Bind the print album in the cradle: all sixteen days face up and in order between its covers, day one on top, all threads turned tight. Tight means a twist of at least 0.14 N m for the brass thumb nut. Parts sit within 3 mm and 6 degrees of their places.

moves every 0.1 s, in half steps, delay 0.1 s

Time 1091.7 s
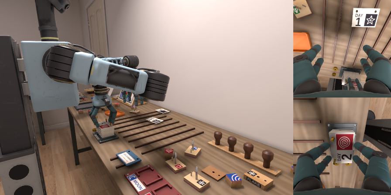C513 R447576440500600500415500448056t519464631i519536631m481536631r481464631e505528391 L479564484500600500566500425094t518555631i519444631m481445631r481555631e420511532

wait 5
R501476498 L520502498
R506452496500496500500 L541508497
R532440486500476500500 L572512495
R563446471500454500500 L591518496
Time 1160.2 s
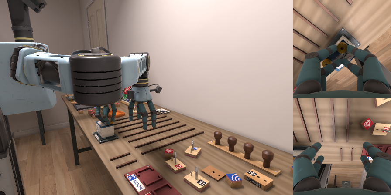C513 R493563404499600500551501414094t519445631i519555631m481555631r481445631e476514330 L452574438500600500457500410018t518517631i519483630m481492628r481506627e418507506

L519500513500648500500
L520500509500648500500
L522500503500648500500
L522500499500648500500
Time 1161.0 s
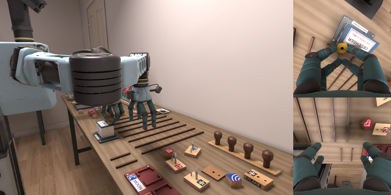C513 R493563404499600500551500414094t519445631i519555631m481555631r481445631e476514330 L459574440500600501419499559018t518517631i519483630m481492628r481506627e419508504

Lt500503500i500497500m500497500r500503500
Li500497500m500496500r500504500
Lt500502500m500497500r500503500
Lt500501500i500499500m500495501r500505501
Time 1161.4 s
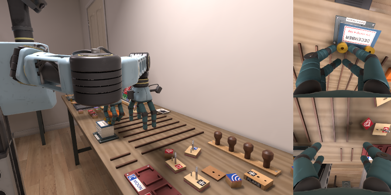C513 R493563404499600500551501414094t519445631i519555631m481555631r481445631e476514330 L460574439500600501435499576023t518520631i519480630m481490628r481509627e420508503

Li500501500m500494502r500507502
L497496501498498499500i500501501m500493503r500508503
L495484502498484499500i500500501m500494503r500507503
L492472504500464500500t500494500i500504501m500501502r500500502
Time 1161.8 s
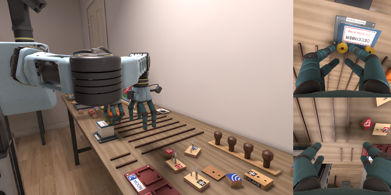C513 R493563404499600500551501414094t519445631i519555631m481555631r481445631e476514330 L460574439500600501435500576025t518521631i519480631m481485629r481515629e420508503

L487472508500426500500i500505500
L482484511500390500500i500506500m500505500r500496501
L478494509500366500500t500494500i500506500m500505500r500496500
L477498505500358500500i500505500m500504500r500495500
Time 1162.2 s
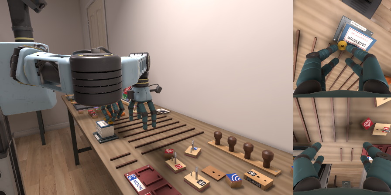C513 R493563404499600500551501414094t519445631i519555631m481555631r481445631e476514330 L458570440500600501412500547015t518515631i519484631m481485631r481515631e419506505

L475498500500356500500t500496498i500505498m500505498r500495498
L476500496500356500500t500498500i500503500m500502500r500497500e496490505
L478500490500356500500i500501500r500499500e501490498
L481500487500356500500
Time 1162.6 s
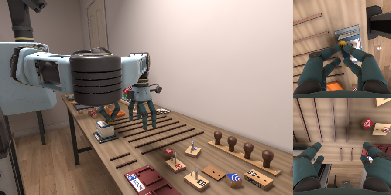C513 R493563404499600500551501414094t519445631i519555631m481555631r481445631e476514330 L454570440500600501407500464005t518510630i519489630m481490630r481511630e418505506

L483498483498358499500
L486500480498358499500
L490498480500356500500
L497498478500356500500
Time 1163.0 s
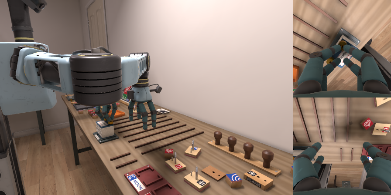C513 R493563404499600500551501414094t519445631i519555631m481555631r481445631e476514330 L452570437500600500466500406005t518510631i519489631m481489631r481511631e418504505

L501500479500356500500
L505500480500356500500
L510500484500356500500
L513498486500356500500
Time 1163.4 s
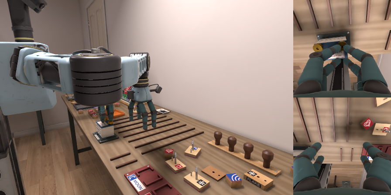C513 R493563404499600500551501414094t519445631i519555631m481555631r481445631e476514330 L452570434499600500550500413005t518510631i519489631m481490631r481511631e420504502

L517498489501356498500
L517498493501356498500
L520500498501356498500
L520500505500356500500
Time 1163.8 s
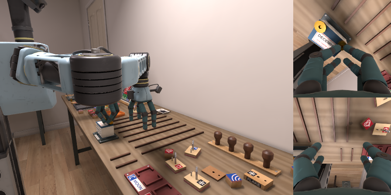C513 R493563404499600500551500414094t519445631i519555631m481555631r481445631e476514330 L455570431500600500598500482005t518510631i519489631m481490631r481511631e421503499

L518500508500356500500
L515498512500358500500
L512498515501358498500
L510498520501356498500
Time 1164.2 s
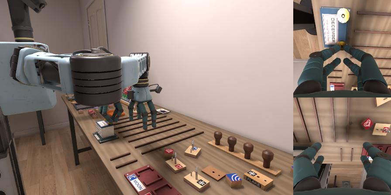C513 R493563404499600500551501414094t519445631i519555631m481555631r481445631e476514330 L459570432500600500577500563005t518510631i519489631m481490631r481511631e422503498

L505498523500356500500
L501500522498364499500
L499506515500404500500e495492509
L497512508
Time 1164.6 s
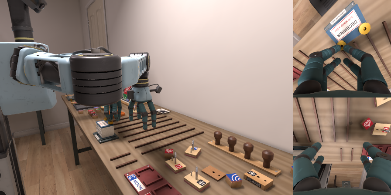C513 R493563404499600500551501414094t519445631i519555631m481555631r481445631e476514330 L461570436500600500503500600005t518510631i519489631m481490631r481511631e421502500

L497510503500484500500
hold
hold
hold
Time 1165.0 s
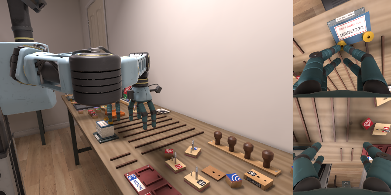C513 R493563404499600500551500414094t519445631i519555631m481555631r481445631e476514330 L461571437500600500481500598005t518510631i519489631m481490631r481511631e421501501

L496508492501550498500
L495508483501600498500t501501500
L493508478500636500500
L488506479500648500500i500500501
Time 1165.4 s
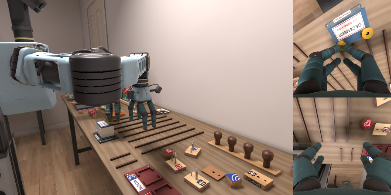C513 R493563404499600500551500414094t519445631i519555631m481555631r481445631e476514330 L461571436500600500504500600004t519510631i519490631m481490631r481511631e421502500

L483506481498650499500
L480506485498650499500
L476506490498650499500t499501501
L474506495500650500500
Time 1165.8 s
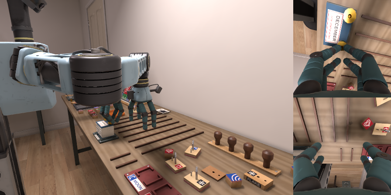C513 R493563404499600500551501414094t519445631i519555631m481555631r481445631e476514330 L459571432500600500579500561004t519510631i519491631m481490631r481511631e422503498

L474506502498650499500i500498501
L475508504498650499500
L476508509498650499500
L478508514500650500500
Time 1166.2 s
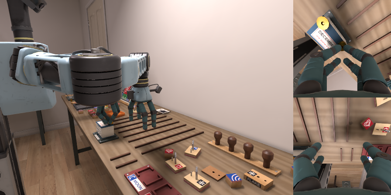C513 R493563404499600500551501414094t519445631i519555631m481555631r481445631e476514330 L455571432500600500597500477003t518510631i519491631m481490631r481511631e421504499

L481508519500650500500i500497501
L484508522499650502500
L490506524499650502500t500502501
L493506525501650503500
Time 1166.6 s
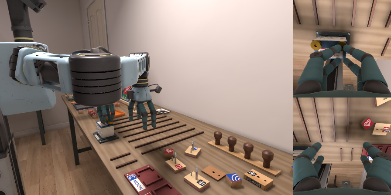C513 R493563404499600500551501414094t519445631i519555631m481555631r481445631e476514330 L452571434501600500544500410003t518510631i519491631m481490631r481511631e420504503

L500508525501650503500i500496502
L504508525501650503500
L509508522501650503500
L512508519500650500500
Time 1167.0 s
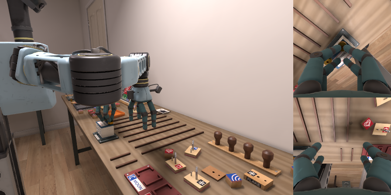C513 R493563404499600500551501414094t519445631i519555631m481555631r481445631e476514330 L452571438500600500458500409004t519510631i519490631m481490631r481511631e418504505

L516508516500650500500
L519508511502650501500
L521508507502650501500i500496502
L521508501503650499500i500495502
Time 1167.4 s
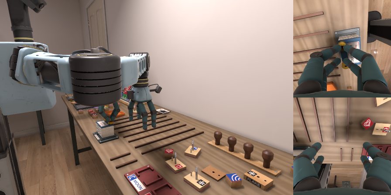C513 R493563404499600500551501414094t519445631i519555631m481555631r481445631e476514330 L455571440500600499403500475004t519511631i519490631m481490631r481511631e418505506

L520508496503650499500
L517506493503640499500
L510500495503592499500
L502494501503530499500
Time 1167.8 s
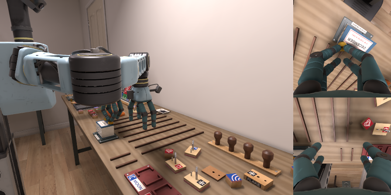C513 R493563404499600500551500414094t519445631i519555631m481555631r481445631e476514330 L459571439500600500419500558004t519510631i519490631m481490631r481511631e419506504

L494494506501456498500
L484494509500400500500i500498500
L478496509500370500500t500499500i500502499e495492509
L475498506500358500500t500499499e495488507
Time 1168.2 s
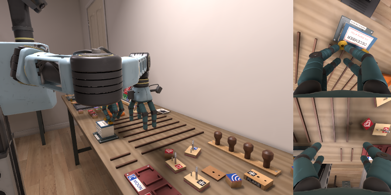C513 R494564404499600500552501414094t519445631i519555631m481555631r481445631e476514330 L459570440500600500414500551009t518512632i519486633m481490631r481511631e419505505

L474500502500356500500i500503499
L476500496500354500500
L477500492500354500500
L479500486500354500500
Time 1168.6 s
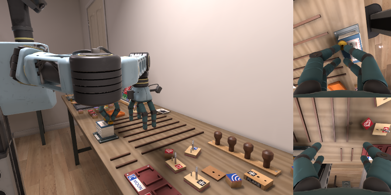C513 R493563404499600500551501414094t519445631i519555631m481555631r481445631e476514330 L455570440500600500405500468006t518511631i519489631m481490631r481511631e418504506

L483498483500354500500
L486498480500356500500
L490498480500354500500
L495500479500354500500
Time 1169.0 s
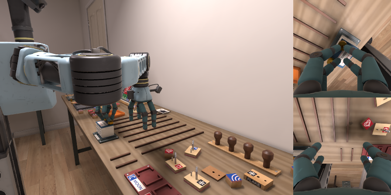C513 R493563404499600500551501414094t519445631i519555631m481555631r481445631e476514330 L452570438499600500463500407005t518511631i519489631m481490631r481511631e418503505

L501500479500354500500
L505500480500356500500
L510500482501356498500
L513500486501356498500
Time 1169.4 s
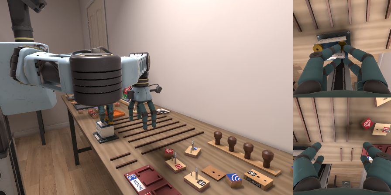C513 R493563404499600500551500414094t519445631i519555631m481555631r481445631e476514330 L452570434499600500548500412005t518511631i519489631m481490631r481511631e420503502

L517498489500354500500
L517498493500354500500e505488485
L520498498500354500500e505488487
L520500503500356500500
